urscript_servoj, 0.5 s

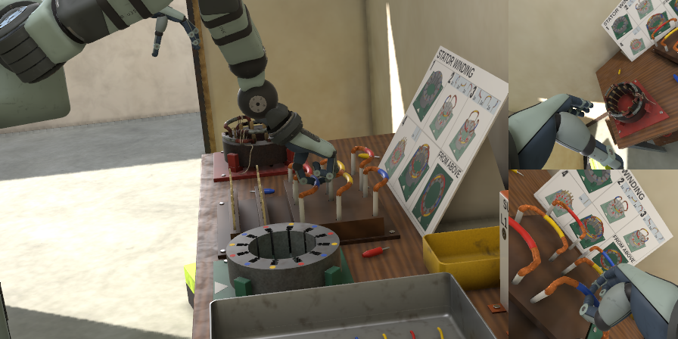R joints 120 31 22 110 32 28 -4, 517 -279 93, 0 1 -100, 95 -32 -1, 0, tips 15 28 90, 16 43 91, 5 37 57, -9 34 51. L joints 169 -13 -20 139 -23 4 -6, 425 234 298, 1 0 -100, -100 0 -1, 81, tips 13 10 103, 18 -89 104, 3 -89 105, -11 -90 102. Torso joints 782. Base. Camera -48 -1507 574, 32 89 -31, 92 -37 -10
servoj([2.0864, 0.5489, 0.3894, 1.9238, 0.5576, 0.4871, -0.0700]) # right
rq_move(255) # right
set_thumb([0.015, 0.028, 0.090]) # right
set_index([0.016, 0.043, 0.091]) # right
set_middle([0.005, 0.037, 0.057]) # right
set_ring([-0.009, 0.034, 0.051]) # right
servoj([2.9447, -0.2193, -0.3551, 2.4194, -0.4080, 0.0692, -0.1125]) # left
rq_move(0) # left
set_thumb([0.013, 0.010, 0.103]) # left
set_index([0.018, -0.089, 0.104]) # left
set_middle([0.003, -0.089, 0.105]) # left
set_ring([-0.011, -0.090, 0.102]) # left
set_torso([0.782])
set_base([0.000, 0.000, 0.0000])

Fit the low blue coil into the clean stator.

servoj([2.4437, 0.7190, 0.3433, 2.0695, 0.5818, 0.2982, -0.3501]) # right
set_thumb([0.017, 0.043, 0.082]) # right
set_index([0.019, 0.030, 0.081]) # right
set_middle([0.005, 0.037, 0.054]) # right
set_ring([-0.009, 0.035, 0.049]) # right
servoj([2.9449, -0.2202, -0.3548, 2.4223, -0.4078, 0.0720, -0.1133]) # left
set_base([0.000, 0.000, 0.0004])
